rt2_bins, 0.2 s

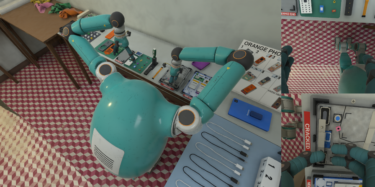R 404 -9 27, 1 0 -100, 99 14 1, 10, tips 0 -14 130, 12 13 130, -12 13 131. L 277 279 199, 0 0 -100, 0 -100 0, 126, tips 0 75 145, 12 -74 147, -12 -74 147. Base. Camera -213 -258 827, 42 38 -82, 59 -80 -6

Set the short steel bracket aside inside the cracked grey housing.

0 121 137 123 127 128 110 235 128 128 128 128 128 128 128 128 128 128 128 128 128 128 128 0 128 128 128 128 128 128 128 128 128 128 128 128
